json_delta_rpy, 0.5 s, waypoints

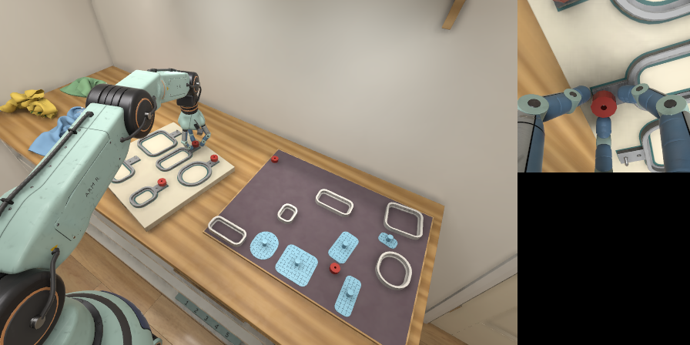R 638 276 870, 0 0 -100, -53 85 0, 35, tips 0 -25 146, 22 13 147, -22 13 146. Base. Camera 78 -337 1551, 60 34 -72, 53 -85 4

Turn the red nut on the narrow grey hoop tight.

{"arm": {"position": {"x": 0.2, "y": 0.1, "z": 0.2}, "rotation": {"roll": 0.2, "pitch": -0.2, "yaw": 59.3}, "grip": 0.16, "thumb": {"thumb_x": 0.0, "thumb_y": 7.1, "thumb_z": 0.0}, "index": {"index_x": -6.4, "index_y": -3.8, "index_z": 0.1}, "middle": {"middle_x": 5.1, "middle_y": -2.6, "middle_z": 0.0}}}
